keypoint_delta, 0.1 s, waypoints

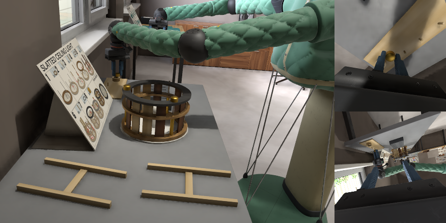R -43 286 1740, -8 42 -90, 100 -1 -9, 66. L -214 431 1390, 0 100 -1, -83 -1 -55, 25. Camera 1259, 3 41 91, 100 -8 0

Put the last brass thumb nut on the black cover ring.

R501499500499501500499501500 L569420409535500508469500498
